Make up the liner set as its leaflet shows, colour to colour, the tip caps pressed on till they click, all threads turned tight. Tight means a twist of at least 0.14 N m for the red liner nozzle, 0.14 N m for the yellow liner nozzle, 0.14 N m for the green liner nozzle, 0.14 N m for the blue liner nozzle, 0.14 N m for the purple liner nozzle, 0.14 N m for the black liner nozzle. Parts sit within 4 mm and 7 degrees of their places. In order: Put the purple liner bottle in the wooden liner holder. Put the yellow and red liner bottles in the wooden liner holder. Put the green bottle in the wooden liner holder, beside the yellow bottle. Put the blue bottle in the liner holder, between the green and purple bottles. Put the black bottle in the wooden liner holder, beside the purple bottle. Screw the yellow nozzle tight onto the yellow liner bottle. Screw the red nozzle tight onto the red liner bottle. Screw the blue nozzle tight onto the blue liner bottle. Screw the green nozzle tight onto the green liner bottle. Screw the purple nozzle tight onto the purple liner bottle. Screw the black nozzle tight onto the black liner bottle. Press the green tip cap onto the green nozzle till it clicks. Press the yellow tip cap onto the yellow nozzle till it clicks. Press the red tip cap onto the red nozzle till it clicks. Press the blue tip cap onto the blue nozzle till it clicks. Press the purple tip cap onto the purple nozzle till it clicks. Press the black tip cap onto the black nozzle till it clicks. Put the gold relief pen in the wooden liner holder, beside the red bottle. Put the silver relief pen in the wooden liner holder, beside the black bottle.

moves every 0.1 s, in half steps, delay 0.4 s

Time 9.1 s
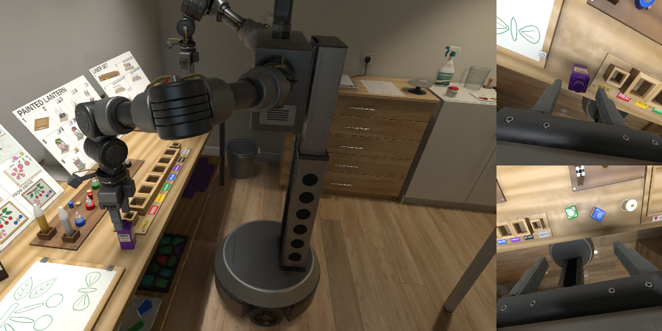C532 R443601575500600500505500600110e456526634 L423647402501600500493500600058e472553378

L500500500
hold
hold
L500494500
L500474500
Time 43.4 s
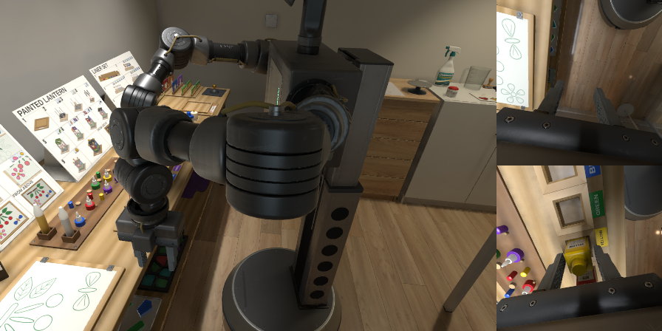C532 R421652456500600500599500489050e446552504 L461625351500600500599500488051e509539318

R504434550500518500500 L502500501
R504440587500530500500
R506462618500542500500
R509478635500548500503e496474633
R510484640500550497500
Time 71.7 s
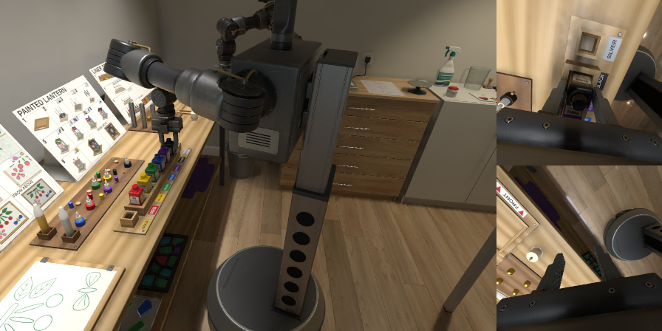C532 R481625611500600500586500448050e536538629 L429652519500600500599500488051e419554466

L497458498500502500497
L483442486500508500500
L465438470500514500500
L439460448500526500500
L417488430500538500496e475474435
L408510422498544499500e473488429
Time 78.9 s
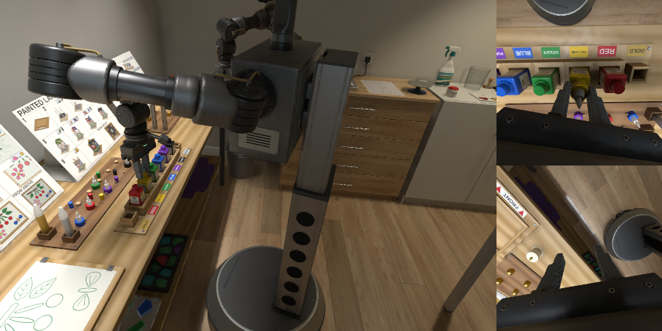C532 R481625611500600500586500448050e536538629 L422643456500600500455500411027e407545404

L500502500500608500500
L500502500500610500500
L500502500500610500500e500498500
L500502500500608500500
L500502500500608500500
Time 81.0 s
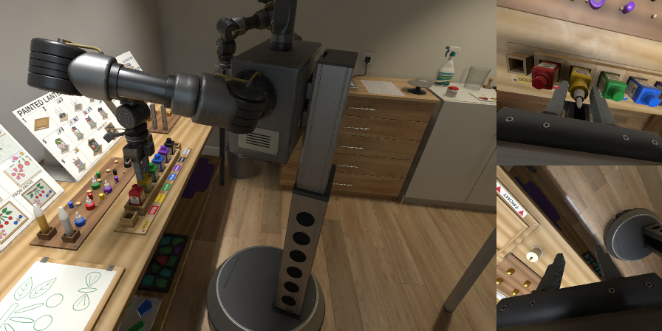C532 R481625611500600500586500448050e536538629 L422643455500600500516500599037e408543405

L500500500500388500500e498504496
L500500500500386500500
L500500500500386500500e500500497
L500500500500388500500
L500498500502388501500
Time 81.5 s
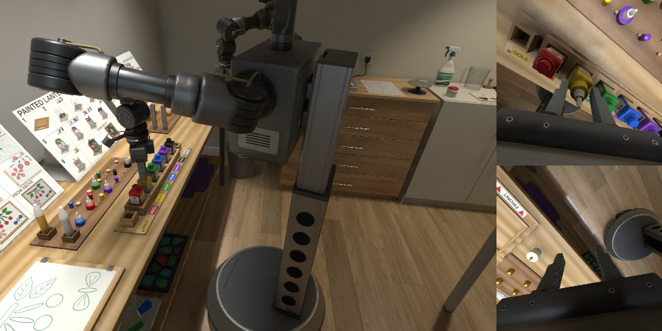C532 R481625611500600500586500448050e536538629 L422643455500600500455500589037e407544405

L500498500502388501500e501500498
L500500497500388500500
L500500500500388500500
L500500500500386500500
L500500500500388500500e500498503
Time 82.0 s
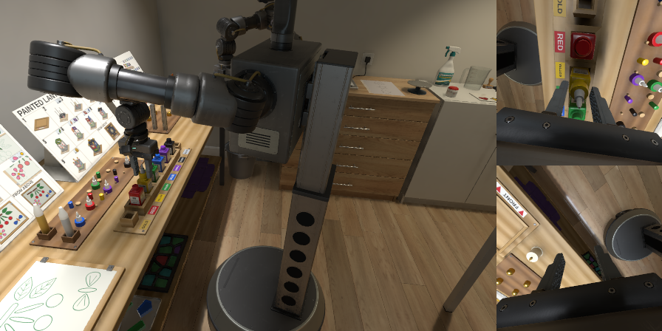C532 R481625612500600500586500448050e536538629 L422643456500600500400500506037e407544404

L500500500500390500500
L500500500500390500500
L501500498500388500500
L500500500500388500500e498502499
L500500500500390500500
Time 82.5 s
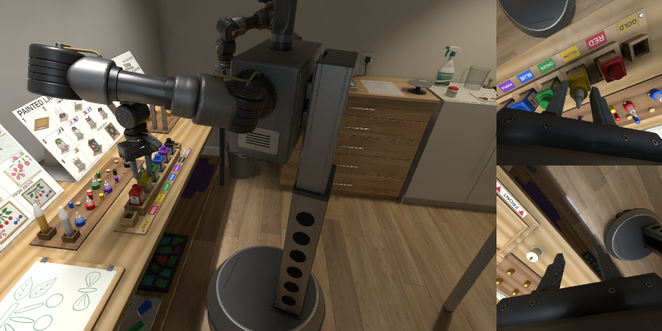C532 R481625611500600500586500448050e536538629 L422643456500600500445500417037e407545404

L500500500500388500500
L501500498500386500500e500502500
L500500500500388500500
L500500500500390500500
L500500500500390500500e500502500
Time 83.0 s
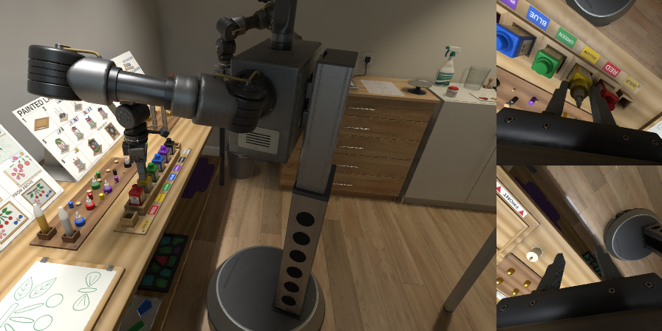C532 R481625611500600500586500448050e536538629 L422643455500600500543500410037e407547403

L500500500500388500500
L502500501500386500500
L502500501500386500500e498500499
L501500498500388500500
L498500499500398500500
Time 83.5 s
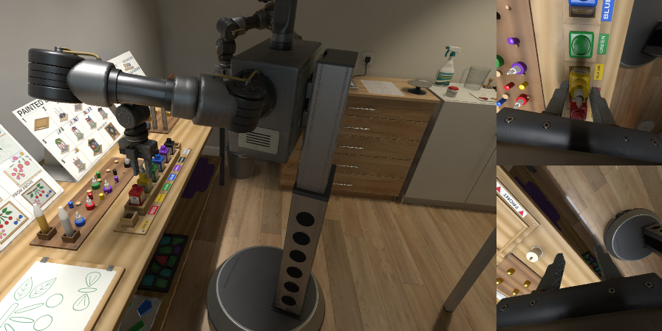C532 R481625611500600500586500448050e536538629 L422643455500600500600500490037e407547403

L500500500500434500500
hold
hold
L500500500500500500479
hold
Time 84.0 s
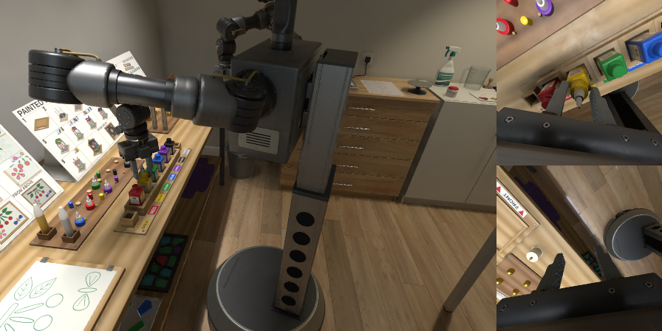C532 R481625611500600500586500448050e536538629 L422643455500600500563500577037e407548403

hold
hold
L500500500500508500500
L500500500500546500500e500494497
L500500500500588500500
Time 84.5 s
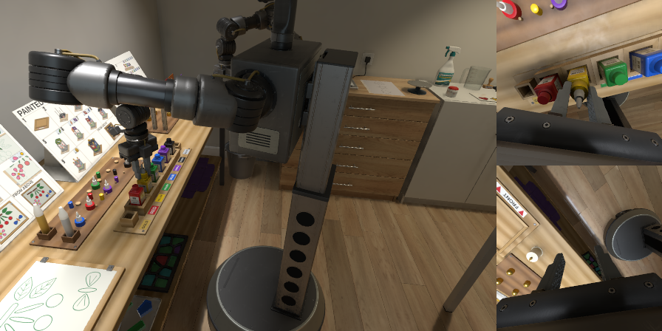C532 R481625611500600500586500448050e536538629 L422643456500600499560501580027e407548403

L501500498500608500500
L501500498500612500500e502494501
L500500500500612500500
L500500500500612500500
L500500500500612500500e500494503
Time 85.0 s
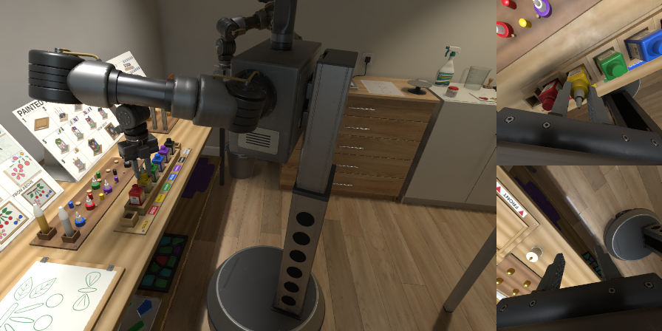C532 R481625611500600500586500448050e536538629 L422643456500600500588500548027e407548403

L501500498500610500500
L501500498498610499500
L500500500498612499500
L500500500500610500500e502494504
L501500498500612500500
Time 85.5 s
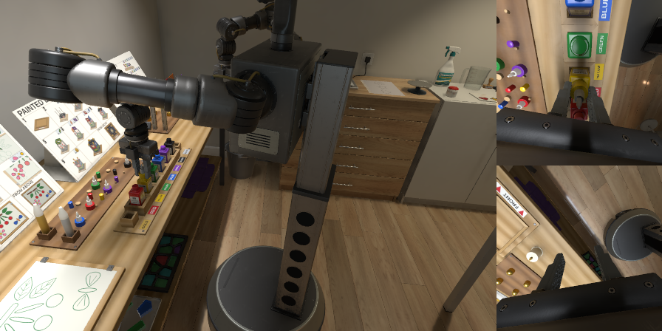C532 R481625611500600500586500448050e536538629 L422644456500600500586500449027e407547404

L501500498500612500500
L501500498500610500500
L501500498500612500500e500492503
L500500500500614500500
L500500500497612500500
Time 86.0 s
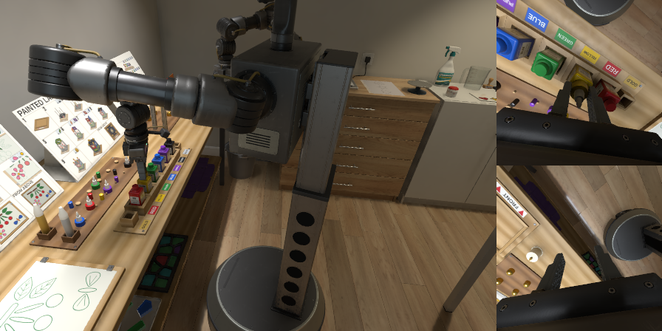C532 R481625611500600500586500448050e536538629 L422644456500600500500500400027e407546404

L500500500499610502500
L500500497500612500500e502494501
L500500497500612500500
L500500500500612500500
L500500500500612500500
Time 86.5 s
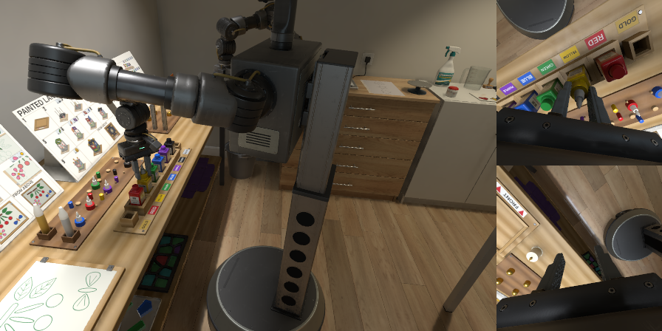C532 R481625611500600500586500448050e536538629 L422644456500600500414500449027e407545404

L500500500500614500500e502494504
L500500500500612500500
L500500500500612500500
L500500500500612500500e500494503
L500500500500612500500
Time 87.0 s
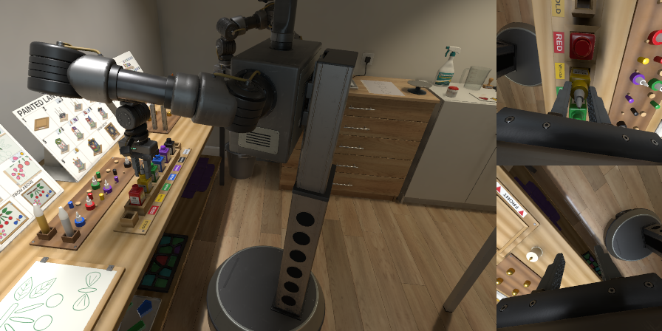C532 R481625611500600500586500448050e536538629 L422644455500600500412500548027e407544405

L500500500500604500510
L500500500500564500500
L500500500500524500500
hold
L501500498500492500500
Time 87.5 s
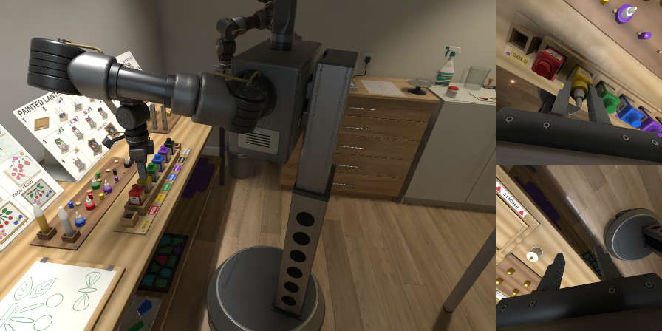C532 R481625611500600500586500448050e536538629 L422644455500600500496500600027e407544405

L501500498500458500500
L500500500500420500500e500498503
L500500500500400500500
L500498500500398500500
L500498500500398500500
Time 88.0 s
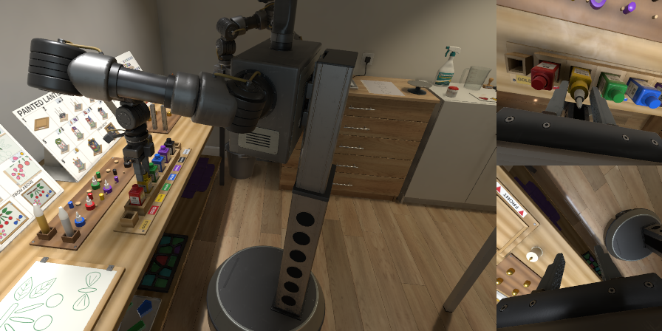C532 R481625611500600500586500448050e536538629 L422644455500600500510500600037e407544405

L500500500500398500500e500500500
L500500500500398500500
L500500500500398500500
L500500500500398500500
L500500500500404500500e500500500
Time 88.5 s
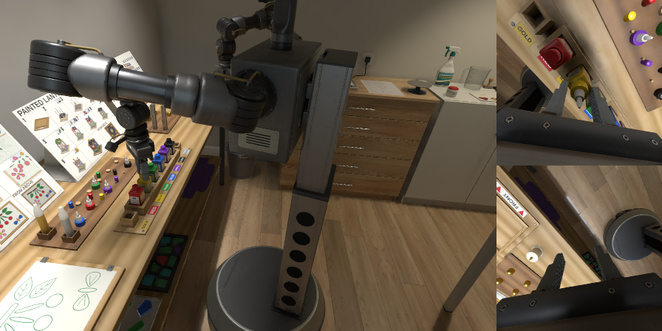C532 R481625611500600500586500448050e536538629 L422644455500600500427500568037e407544405

L501500498500440500500
L500500500500476500500
hold
L500500500500500500478
hold
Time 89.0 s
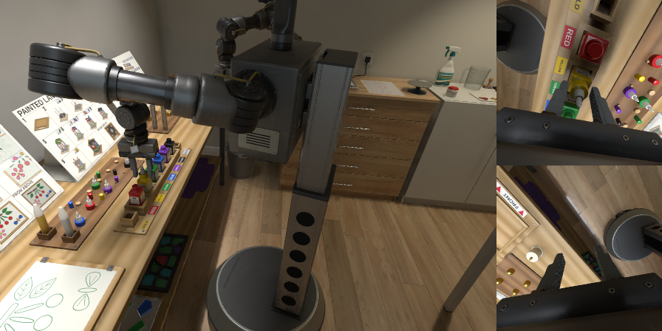C532 R481625611500600500586500448050e536538629 L422644455500600500401500486037e407545405

hold
hold
L500500500500508500500
L500500500500540500500
L500500500500572500500
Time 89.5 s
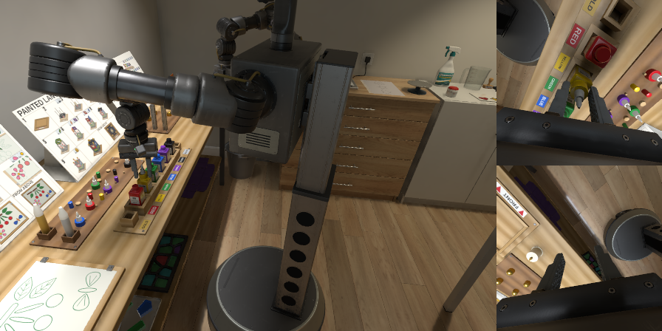C532 R481625611500600500586500448050e536538629 L422644455500600500402500482027e407545405

L500500500502588501500
L500500500502590501500e502492501
L500500500500592500500
L500500500500586500500
L500500500500554500500
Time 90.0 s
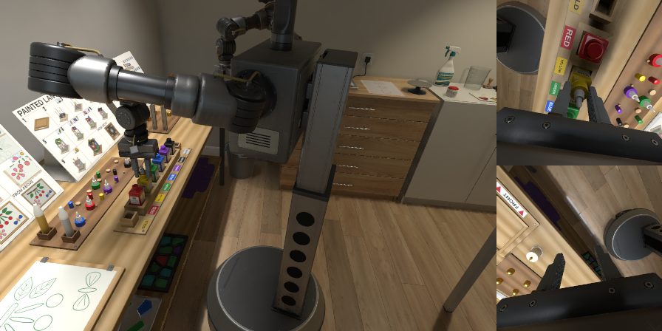C532 R481625611500600500586500448050e536538629 L422644456500600500402500518027e407545404

L500500500500522500500
hold
hold
L500500500500530500500
L500500500500558500500
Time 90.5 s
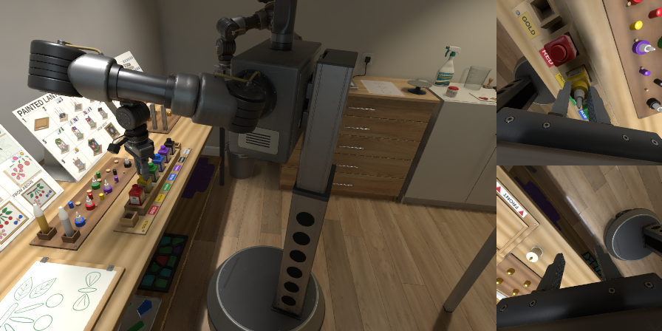C532 R481625611500600500586500448050e536538629 L422644456500600500433500574027e407544405

L501500498500562500500
L501500498500550500500
L501500498500530500500e500494503
hold
hold
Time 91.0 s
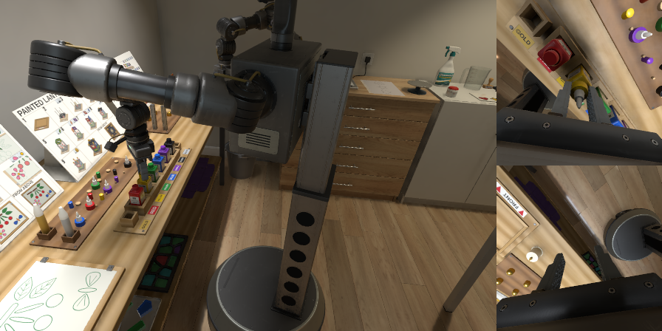C532 R481625611500600500586500448050e536538629 L422644456500600500455500589028e407545405

hold
L500500500500502500511
hold
hold
hold
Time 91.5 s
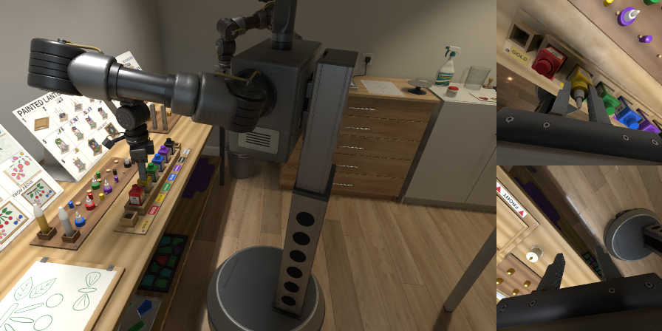C532 R481625611500600500586500448050e536538629 L422644455500600500472500596027e407544405

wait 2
L501500498500500500500
hold
L500496500500496500500
L500480500500470500500
L500460500500440500500
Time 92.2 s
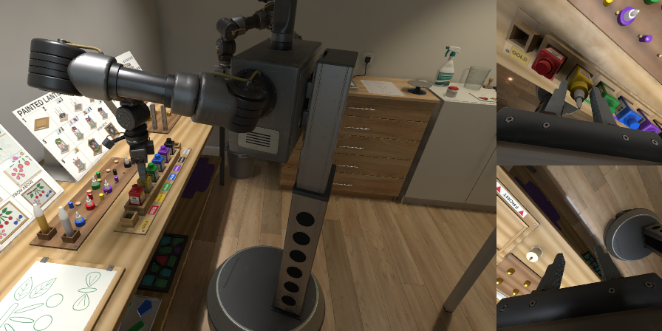C532 R481625611500600500586500448050e536538629 L422644455500600500472500596038e407544405

L500442500500412500500
L494436498500394500500e516454482
L471454486500386500500e515466472
L446482479500386500503e510492463
L428512470500386500500e502518462
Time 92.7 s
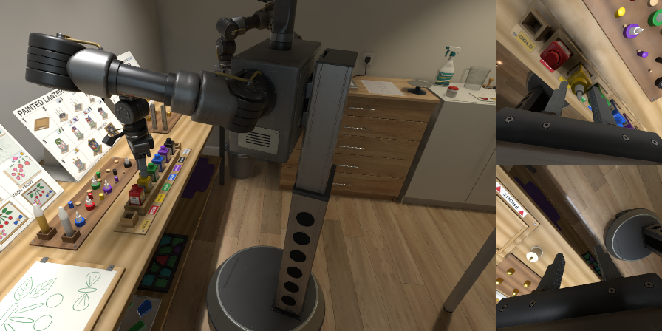C532 R481625611500600500586500448050e536538629 L422637456500600500437500577038e409539403

L415536464500386500500e497534466
L414548463500386500500
L415552464500384500500
L415552464499384502500
L415552464499388502500
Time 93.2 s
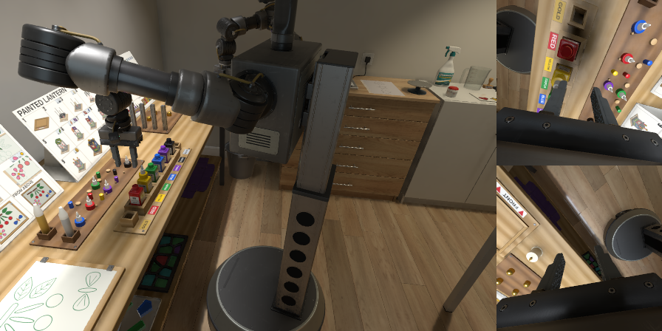C532 R481625611500600500586500448050e536538629 L407634450500600500402500482041e411538395

L428546470500404503500e494540498
L443536476500422503500e495532504
L468520487499456502500e496516505
hold
hold
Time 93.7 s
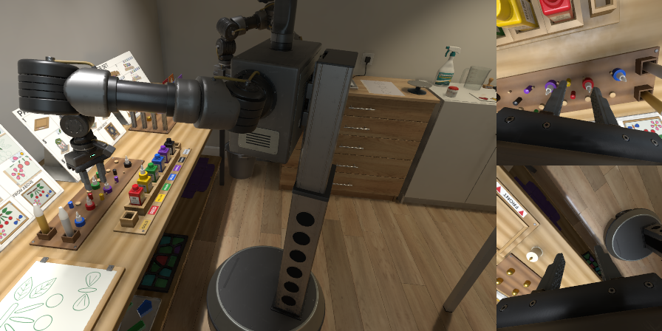C532 R481625611500600500586500448050e536538629 L387646441501600500457500410041e409549391

hold
L500516500
L500534500
L500548500
L502556501
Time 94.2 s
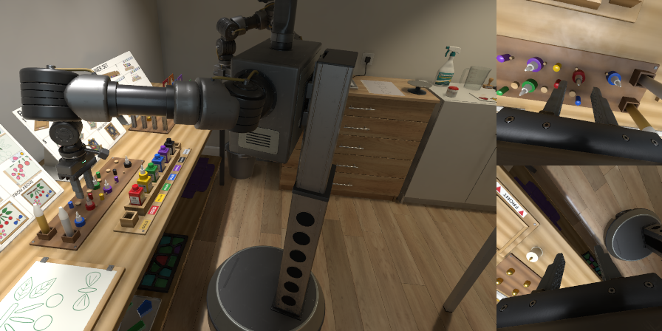C532 R481625611500600500586500448050e536538629 L381650439500600500483500402041e408553392

L502550501
L501538498502500501474
L500522500
hold
hold
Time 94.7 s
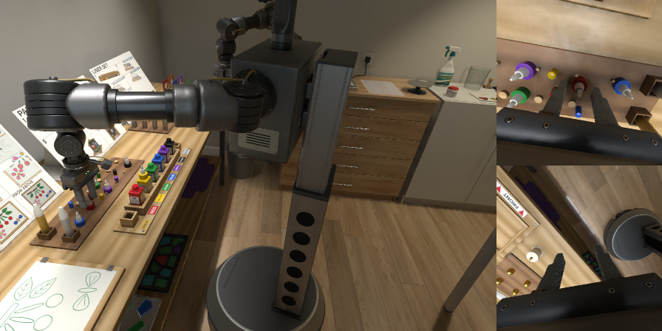C532 R481625611500600500586500448050e536538629 L381662439500600499482500402041e407561394

hold
hold
L500496500500498500500
L503474500500496500500
L507452500500488500500
L526446499498450499500
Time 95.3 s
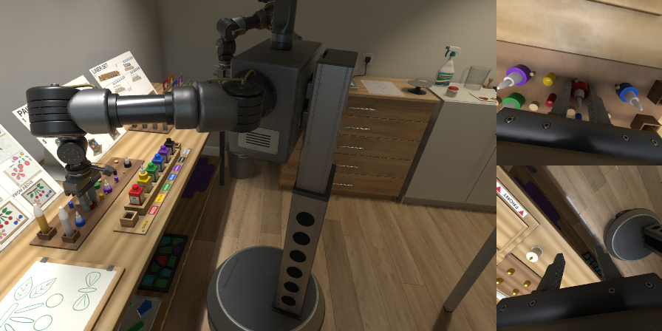C532 R481625611500600500586500448050e536538629 L381665439500600500482500402027e407563394

L544450500500412500500e509476474
L553458501500392500500
L553462501501388498500
L554468500500388497500e507482483
L553466501500386497500e507470490
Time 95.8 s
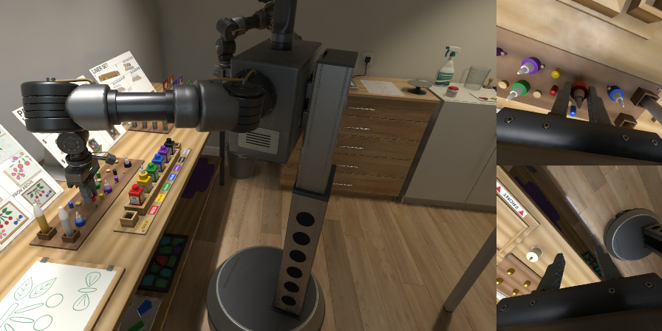C532 R481625611500600500586500448050e536538629 L386654439499600500518500402027e409557389

L555464502500386500500e507466490
L556464501500384500500e507464493
L557468499501386498500e507470493
L556472501500388497500e504480498
L558476502500386497500e504470505
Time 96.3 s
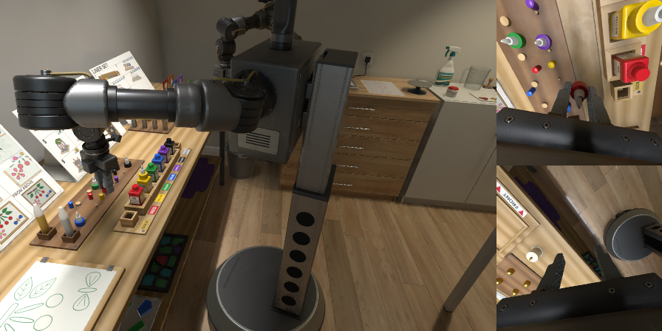C532 R481625611500600500586500448050e536538629 L401644439499600500594501466027e411552384

L558484502501392498500e504468508
L546500501501418498500
L532516501501446498500
L514516501500474500500
L503508500500490500500
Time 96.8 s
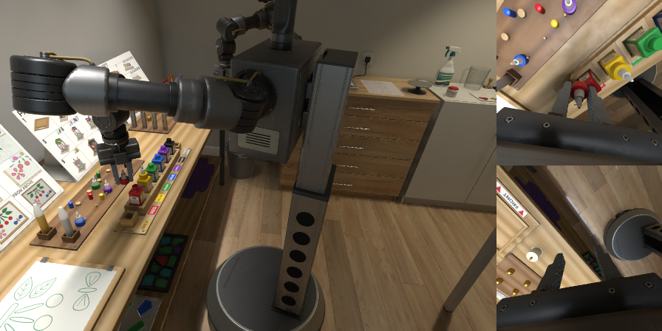C532 R481625611500600500586500448050e536538629 L416637439499600500577500564027e412544384

hold
hold
L502502501
L502508501
L500512500
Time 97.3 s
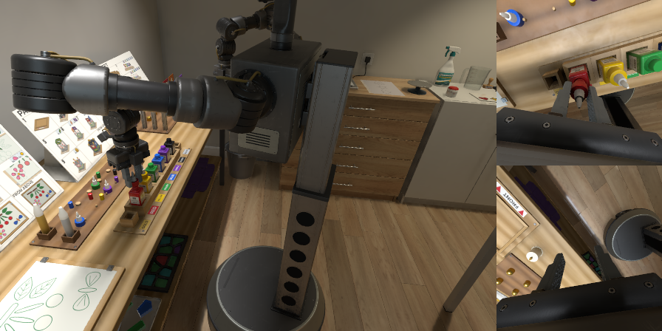C532 R481625611500600500586500448050e536538629 L420640439500600500558500581027e412545385

L500514500
L500510500
L500506500500508500500
L500502500500546500500
L501502498500586500500e500498503
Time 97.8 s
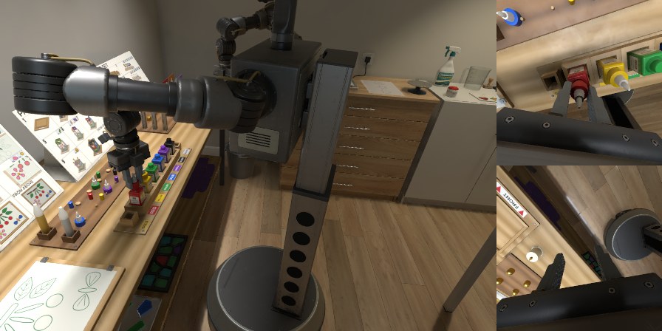C532 R481625611500600500586500448050e536538629 L420642440500600500558500581027e411547386

L501502498500606500500
L501502498500610500500
L501502498500610500500
L500502500500608500500e500498503
L500502500500610500500
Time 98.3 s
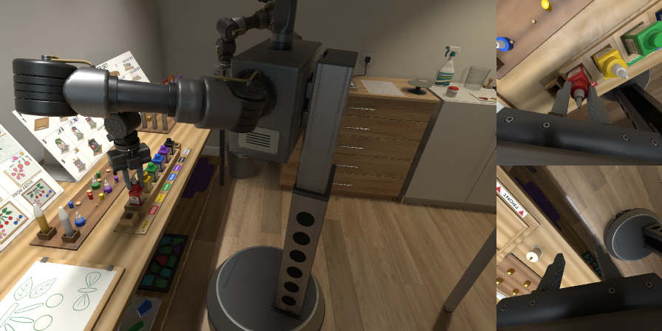C532 R481625611500600500586500448050e536538629 L420643440500600500591500541027e411547386

L501502498500608500500
L501502498500610500500e500496500
L501502498500610500500
L500502500500612500500
L500502500500610500500
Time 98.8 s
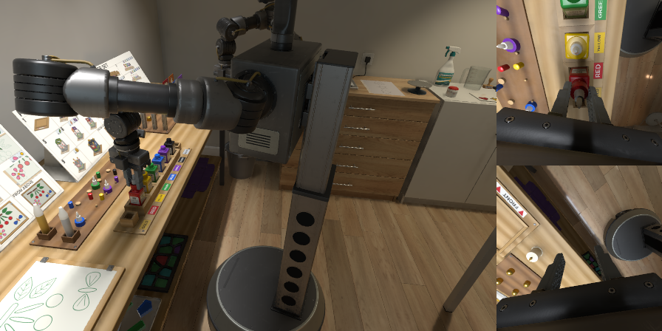C532 R481625611500600500586500448050e536538629 L420643440500600500588500453027e411547386

L500502500500610500500e499498504
L501502498500610500500
L501502498500610500500
L500502500500610500500
L500502500500610500500e500498500
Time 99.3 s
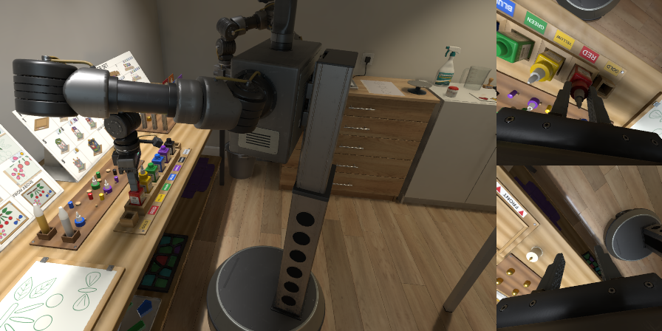C532 R481625611500600500586500448050e536538629 L420643440500600500496500400027e411547386

L501502498500610500500
L501502498500610500500
L500502500500608500500e499498502
L500502500500612500500
L500502500500612500500
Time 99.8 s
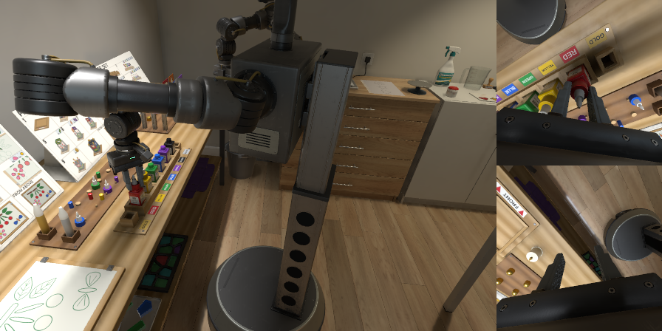C532 R481625611500600500586500448050e536538629 L420643440500600500413500452027e411547386

L500502500500608500500
L500502500500608500500e501498506
L500502500500610500500
L500502500500612500500
L500502500500608500500
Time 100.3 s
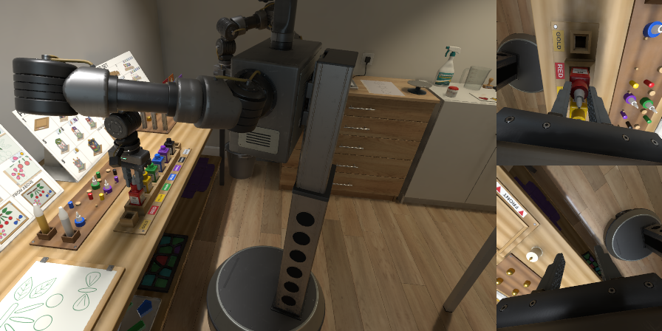C532 R481625611500600500586500448050e536538629 L420643440500600500413500549027e411547386

L500502500500604500500e500498503
L500502500500564500500
L500502500500524500500
hold
hold
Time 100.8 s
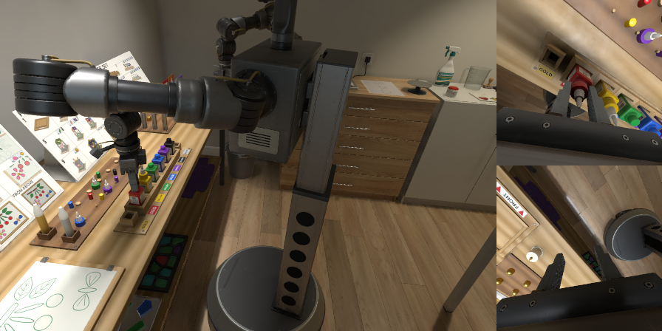C532 R481625611500600500586500448050e536538629 L420643440500600500493500600027e411547386

L501502498500500500510
hold
L500500500
hold
L500498500500492500500
L500500500500454500500
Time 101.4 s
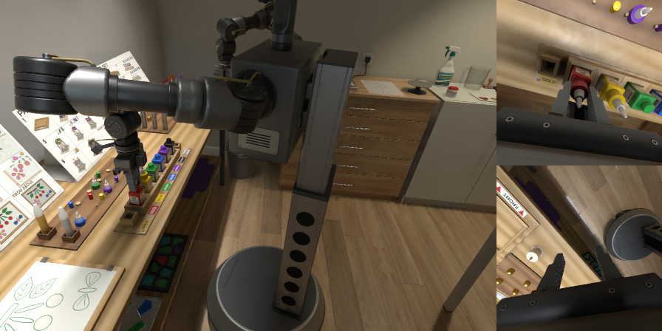C532 R481625611500600500586500448050e536538629 L420643440500600500505500600032e411547386

L500500500500412500500
L500500500500392500500e500500497
L500500500500388500500
L500500500500386500500
L500500500500386500500e500498500
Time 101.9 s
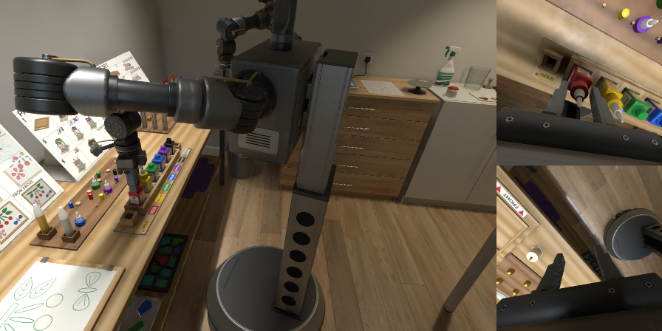C532 R481625611500600500586500448050e536538629 L420643440500600500472500596037e411547386

L501500498500388500500
L500498500502388501500
L500500500502390501500e501496498
L500500500500388500500
L502500501500388500500
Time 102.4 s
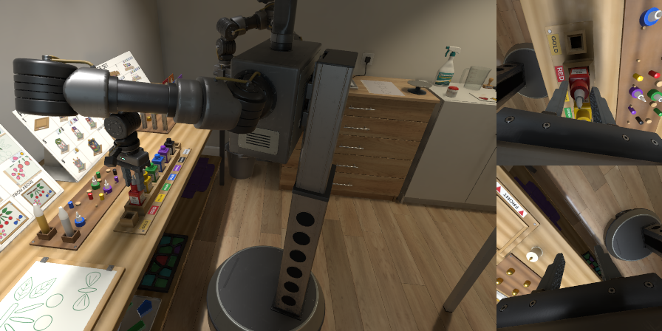C532 R481625611500600500586500448050e536538629 L420643440500600500406500534037e411547386

L502500501500388500500
L500500500500388500500
L500500497500388500500e500496503
L501500498500388500500
L500500500500390500500
